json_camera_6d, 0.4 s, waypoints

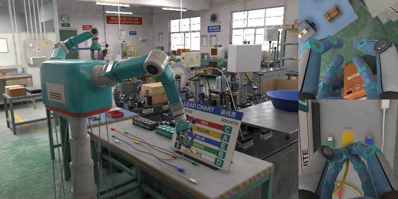R 202 231 1329, 30 94 -17, -94 32 12, 0, tips 0 -1 120, 6 0 123, 0 9 121, -10 0 122. L -411 -311 2069, 3 98 20, 74 12 -66, 24, tips 0 19 123, 19 0 123, 0 -19 123, -19 0 123. Base. Camera 628, -2 -98 -21
{"right": {"position": [0.202, 0.231, 1.329], "rotation": [-0.173, -0.126, -0.977, -0.939, 0.322, 0.125], "gripper": 0.000, "thumb": [0.000, -0.001, 0.120], "index": [0.006, 0.000, 0.123], "middle": [0.000, 0.009, 0.121], "ring": [-0.010, 0.000, 0.122]}, "left": {"position": [-0.411, -0.311, 2.069], "rotation": [0.668, -0.170, 0.724, 0.743, 0.116, -0.659], "gripper": 0.024, "thumb": [0.000, 0.019, 0.123], "index": [0.019, 0.000, 0.123], "middle": [0.000, -0.019, 0.123], "ring": [-0.019, 0.000, 0.123]}, "base": [0.000, 0.000, 0.000]}

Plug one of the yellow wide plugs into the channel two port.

{"right": {"position": [0.149, 0.209, 1.415], "rotation": [-0.135, -0.017, -0.991, -0.969, 0.210, 0.128], "gripper": 0.000, "thumb": [0.000, 0.019, 0.103], "index": [-0.030, 0.000, 0.089], "middle": [0.000, -0.022, 0.093], "ring": [0.023, 0.000, 0.092]}, "left": {"position": [-0.412, -0.311, 2.069], "rotation": [0.668, -0.170, 0.724, 0.743, 0.116, -0.659], "gripper": 0.024, "thumb": [0.000, 0.018, 0.123], "index": [0.019, 0.000, 0.123], "middle": [0.000, -0.019, 0.123], "ring": [-0.019, 0.000, 0.123]}, "base": [0.000, 0.000, -0.001]}
